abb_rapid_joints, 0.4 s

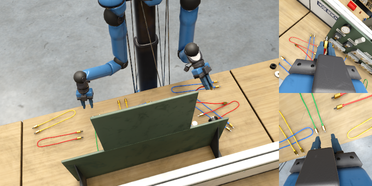R joints 59 -4 122 12 -107 -44, 295 -491 133, 26 -5 -96, -18 -98 0, 37. L joints -17 4 142 -27 -103 30, 497 195 336, 71 26 -66, 45 -88 14, 15. Torso joints 833. Base. Camera 1215 -311 1473, -56 10 -82, 24 97 -6
T_ROB_R: MoveAbsJ [59.4,-4.3,122.1,12.0,-107.4,-44.5], vmax, fine, tool0;
T_ROB_R: g_MoveTo 37.5;
T_ROB_L: MoveAbsJ [-16.7,4.5,142.1,-27.4,-102.7,30.3], vmax, fine, tool0;
T_ROB_L: g_MoveTo 15.5;
Set_torso [833.1];
Set_base [0.0,0.0,0.0];

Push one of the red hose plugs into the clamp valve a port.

T_ROB_R: MoveAbsJ [59.5,-4.3,122.2,12.1,-107.4,-44.6], vmax, fine, tool0;
T_ROB_L: MoveAbsJ [-32.2,8.3,139.4,-28.8,-109.9,31.1], vmax, fine, tool0;
T_ROB_L: g_MoveTo 0.0;
Set_base [-0.1,0.0,0.0];
